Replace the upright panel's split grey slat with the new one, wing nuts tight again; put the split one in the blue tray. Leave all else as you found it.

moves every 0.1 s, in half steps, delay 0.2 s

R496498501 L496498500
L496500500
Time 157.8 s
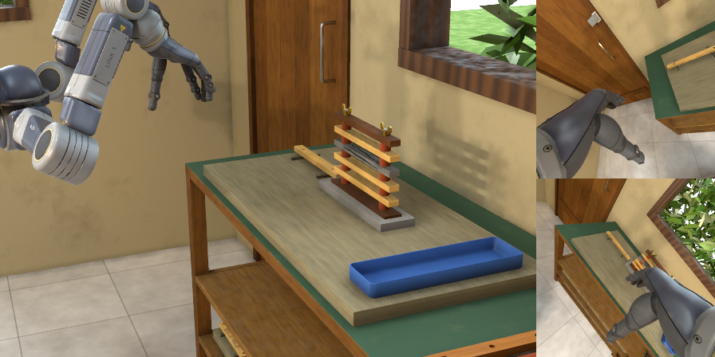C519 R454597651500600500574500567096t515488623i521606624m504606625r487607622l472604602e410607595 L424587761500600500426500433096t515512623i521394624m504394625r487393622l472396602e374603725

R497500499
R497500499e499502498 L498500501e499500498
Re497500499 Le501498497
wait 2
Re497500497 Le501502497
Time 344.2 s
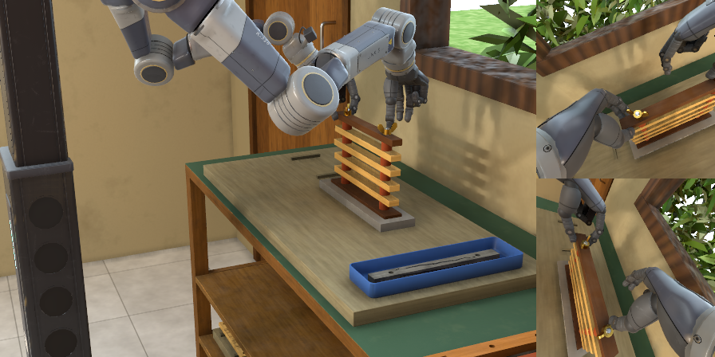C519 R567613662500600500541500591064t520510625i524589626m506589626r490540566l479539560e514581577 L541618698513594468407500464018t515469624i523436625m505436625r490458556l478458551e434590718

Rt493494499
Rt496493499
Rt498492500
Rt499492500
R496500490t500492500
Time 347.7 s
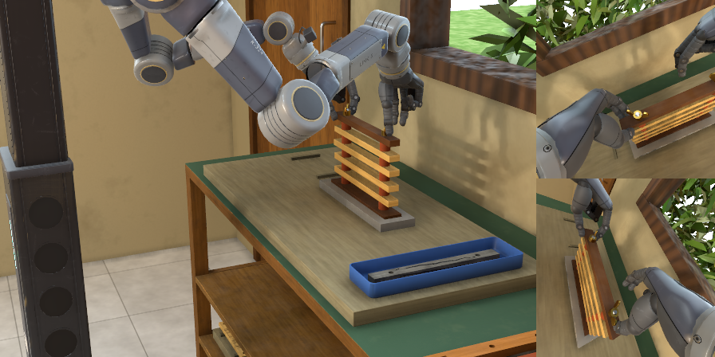C519 R562613655500600500541500591070t510504624i524589626m506589626r490540566l479539560e510585572 L540619698512594468407500464018t514470624i523437625m505437625r490458556l478458551e433590718

R485498520t506498500
R492498520t506500500
R496498520t506502501
R501498518
R504498517t506504501
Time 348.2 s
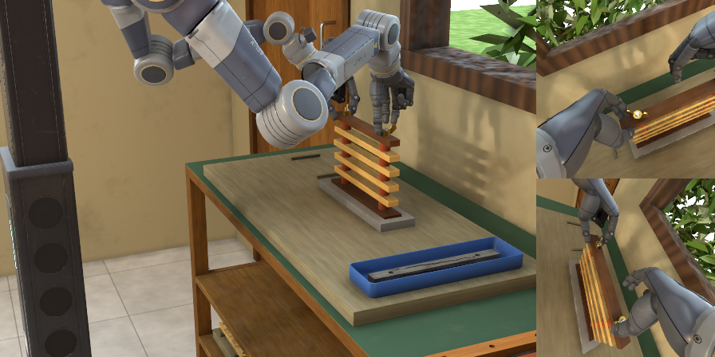C519 R559614659500600499541501591074t513500624i524589626m506589626r490540566l479539560e509586573 L540618698512594468407500464018t514470624i523437625m505437625r490458556l478458551e433590718

R507498516t506507501
R507496514t505509501
R504496510t504510501 Lt502473489
Rt503512501
Rt502513501
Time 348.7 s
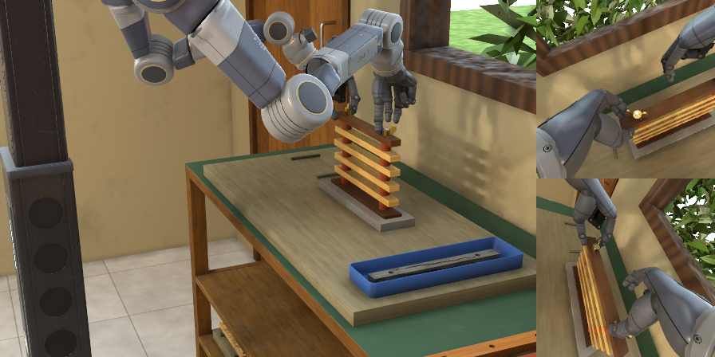C519 R561614662500600499541501591077t517497624i524589626m506589626r490540566l479539560e511584576 L541618698512594469407500464018t514470624i523437625m505437625r490458556l478458551e434590718

Rt501514501
Rt500515501
R500498504t500515500
Rt500515500
Rt499515500
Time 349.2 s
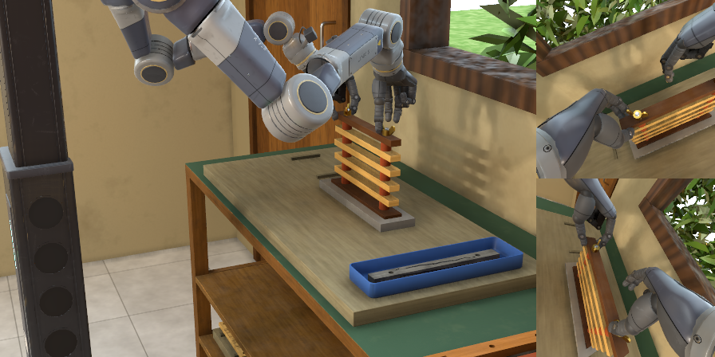C519 R561614663500600499541501591073t517501624i524589626m506589626r490540566l479539560e511584576 L541618698513594468407500464018t514469624i523436625m505436625r490458556l478458551e434590718

hold
R494496500
R488496497t498512500e499500491 Lt501478493i499513496m500512495
R488496493 Lt500492498i500505499m500505499
R492494488t498507500 Lt500501500i500499500m500499500
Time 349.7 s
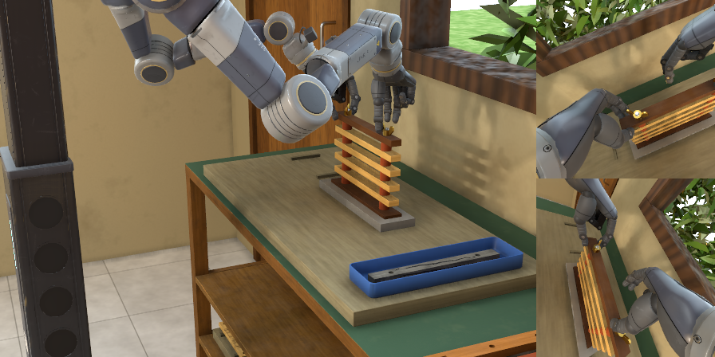C519 R560614663500600499541501591067t517507624i524589626m506589626r490540566l479539560e511584576 L541618698513594468407500464018t514469624i523436625m505436625r490458556l478458551e434590718

R496484490t498504500 Lt500502500i499498500m500498500
R498470495t498500500 L498496499t500502500i499497500m500497500
R498464499t498497500 L496482505t500503500i500496500m500496500
R498468499t498495500 L493464512t500507500i500493500m500493500r500502503l500501501
R498480499t500493500 L492456514i501495500m500495500r500502506l501502505
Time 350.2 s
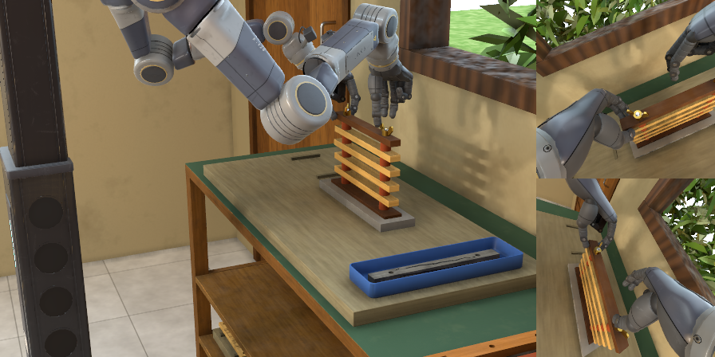C519 R559610661500600500541500591060t515514625i524589626m506589626r490540566l479539560e511584574 L540618698512594468407500464024t514473624i523433626m506433626r490458556l478458551e433590719

Rt501493500 L493458512t501504500r500502506l500501504
L495474507m501499500r500500503l500501503
L497488501r500500502l500500502
Lr500500502
hold
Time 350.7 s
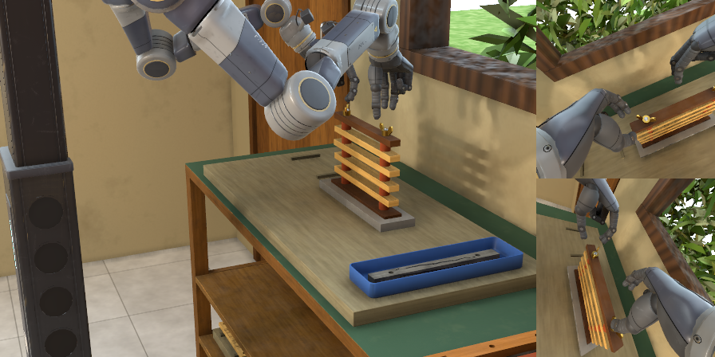C519 R559606661500600500541500591069t515505625i524589626m506589626r490540566l479539560e513583575 L539609702512594468407500464036t515479624i524428626m506428626r490460562l478460555e434587722

R499498497 L496500498t500503500i500497500m500497500r500500502l500500502
R498480499 L480494501504500502500t500507500i500493500m500493500r500500502
R495462496500502500500t500503500i500498500m500497500 L461486501509500504500r500500502
R488458478500510500500t500509500i500490500m500495500 L436478502515500506500l501500501e470500509
R478466454500520500500t500504500 L419472503520500508500l501500501e461498510
R470478438500528500500t500504500i500496500m500495500 L407466505522500509500e458500507
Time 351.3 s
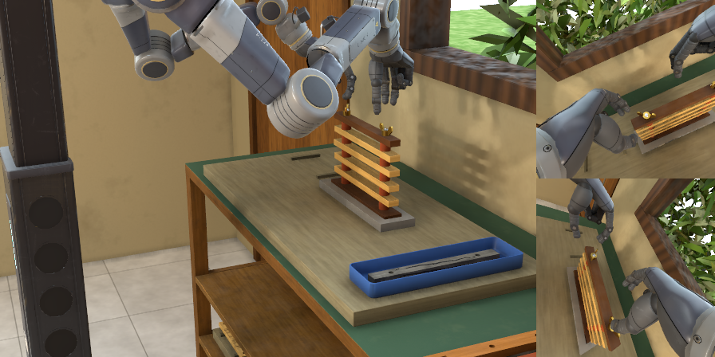C519 R559602661500600500541500591069t515505625i524589626m506589626r490540566l479539560e514582575 L535608702511595471407500464047t515484624i524422626m507422626r490460565l478460558e432587722

R465490427500532500500t500503500i500498500m500495500 L403466503522500509500l500501501e459500505
R464496425500534500500 L408470503522500509500e461498505
R464498425500534500500t500501500m500499500 L414472503522502509500e466494508
R464498425499534502500t500510499i500494499m500494499r500500498l500501498 L431478504518502509500
R464498425499534502500t500502500i500498500m500498500r499500500l500501500 L451484504512500507500
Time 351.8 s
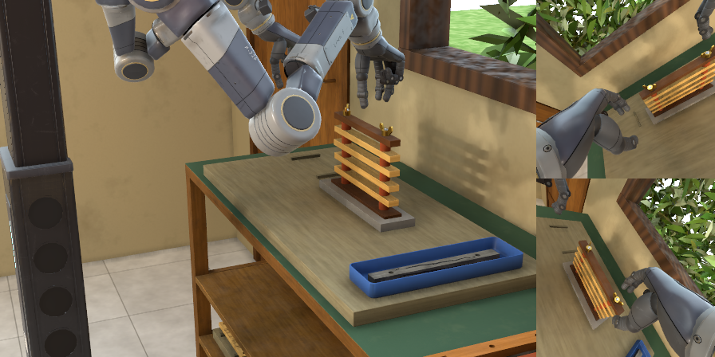C519 R551597645500600500563499577053t515513625i524580626m506581626r490540566l479539560e505589566 L511600704505599491407501464050t515486624i524421626m507420626r490460566l479461559e420588723

R464496425498534499500t500500499i500501500m500499500r500500501 L473492502
R465498423497534501500t500496500m500502500r500500501l500500501
R465498427497532501500
R467498432499530502500e448518496
R475498446499524502500
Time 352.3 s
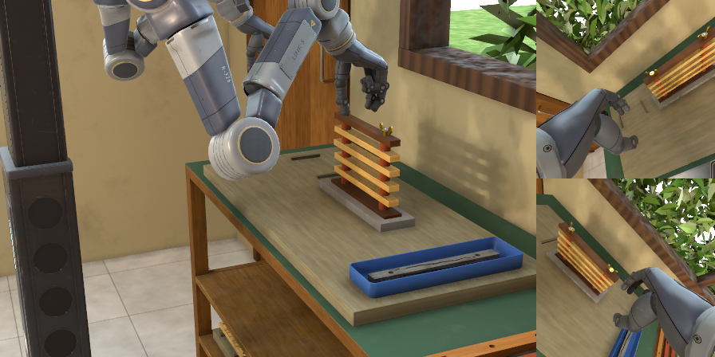C519 R542596624500600501585499553049t515515624i524579626m506578625r490540566l479540560e488598562 L500596705500600500407500464050t515486624i524421626m507420626r490460566l478461559e415587723

R483500463498516499500
R491500479498510499500
hold
hold
R498500499
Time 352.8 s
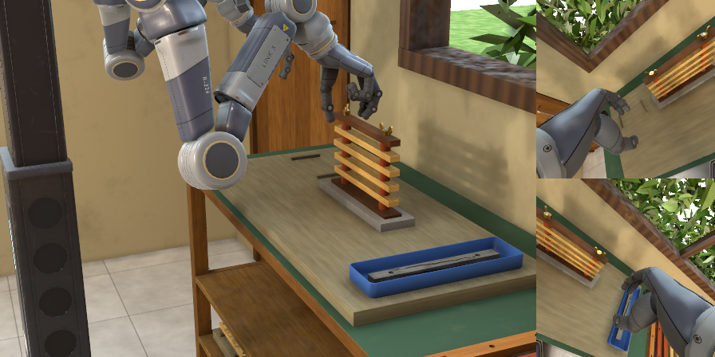C519 R536596612501600500594499535050t515514624i524579626m506579625r490540566l479539560e477602562 L500596705500600500407500464050t515486624i524421626m507420626r490460566l478461559e415587724

hold
hold
hold
hold
hold
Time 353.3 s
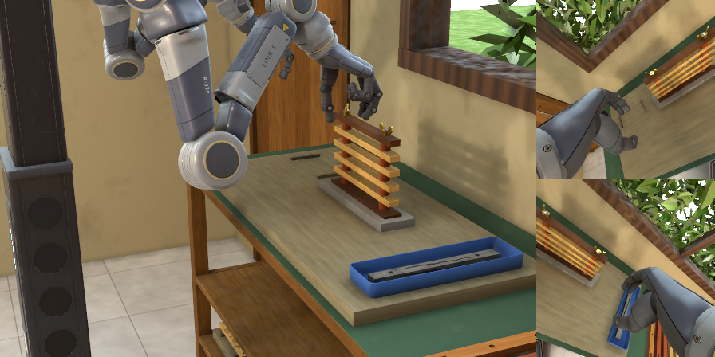C519 R536596612500600500594500535050t515514624i524579626m506579625r490540566l479539560e477602562 L500596705500600500407500464050t515486624i524421626m507420626r490460566l478461559e415587724

hold
hold
hold
hold
hold
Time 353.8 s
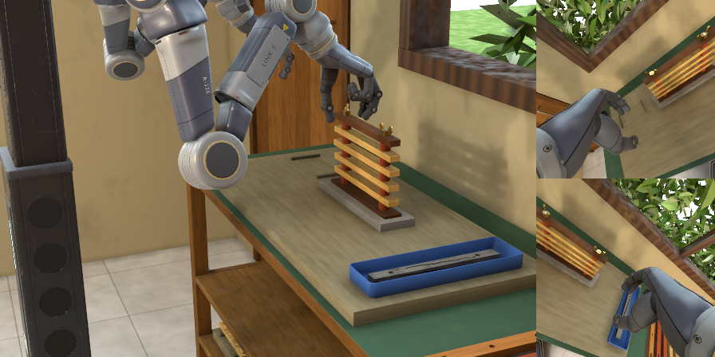C519 R536596612500600500594500535050t515514624i524579626m506579625r490540566l479539560e477602562 L500596705500600500407500464050t515486624i524421626m507420626r490460566l478461559e415587724

done
